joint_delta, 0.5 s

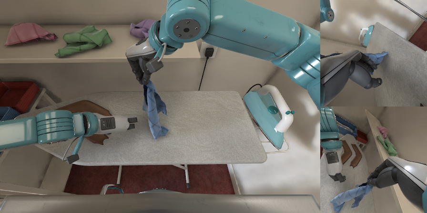R joints 87 19 -73 111 67 -77 39, 412 48 1167, 0 0 -100, 62 78 0, 0, tips 15 40 125, 21 49 125, 5 49 127. L joints 51 63 -80 137 31 -40 -4, 357 133 992, 48 0 -88, -14 99 -8, 31, tips 15 -24 124, 21 -70 126, 4 -70 125. Torso joints 410. Base. Head 0 54. Camera 110 0 1456, 58 0 -81, 0 -100 0

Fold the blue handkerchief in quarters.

Rt504534483i498481490m500487492 L500500500500500500500501t500500500i500499500m500500500
